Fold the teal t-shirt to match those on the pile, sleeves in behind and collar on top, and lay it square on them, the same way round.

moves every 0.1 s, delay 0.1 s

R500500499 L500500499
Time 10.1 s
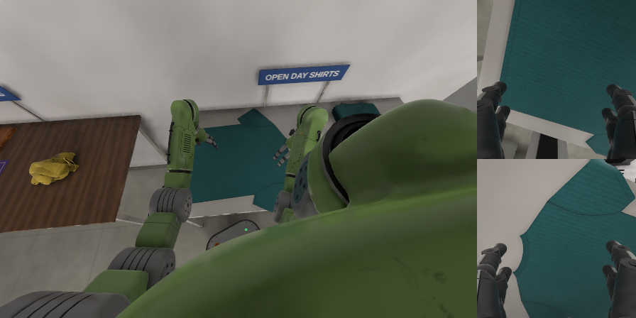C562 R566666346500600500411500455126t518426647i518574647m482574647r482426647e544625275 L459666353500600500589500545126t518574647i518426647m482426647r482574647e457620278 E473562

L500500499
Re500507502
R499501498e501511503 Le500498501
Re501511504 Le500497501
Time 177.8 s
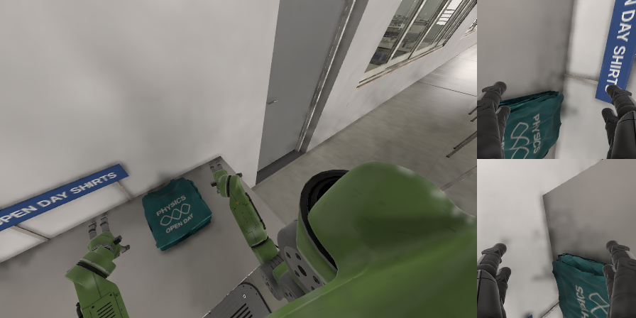C546 R478662379469567568528574439126t519426647i518574647m482574647r482426647e536648275 L382662307450567554454426549126t518574646i518426647m482426646r482574647e459638213 E466546

done
